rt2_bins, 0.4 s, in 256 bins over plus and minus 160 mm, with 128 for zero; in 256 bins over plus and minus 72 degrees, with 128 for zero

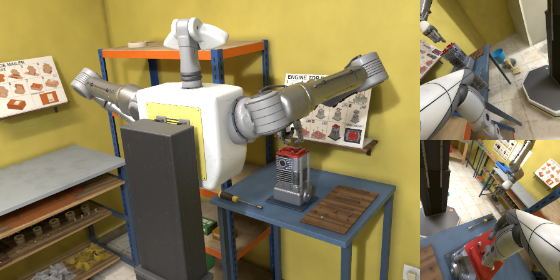R 565 -59 268, 3 -11 -99, -46 88 -11, 5, tips 17 35 123, 19 66 124, 7 47 80, -11 44 71. L 311 359 117, 0 0 -100, -30 95 0, 74, tips 9 10 133, 16 -112 134, 6 -47 81, -11 -43 72. Base. Camera -827 -788 817, 73 61 -31, 62 -78 -8

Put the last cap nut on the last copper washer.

0 125 120 128 128 128 128 237 128 126 128 127 129 127 128 128 129 128 128 128 128 128 128 128 128 128 73 128 128 128 128 128 128 128 128 128 128 128 128 128 128 128
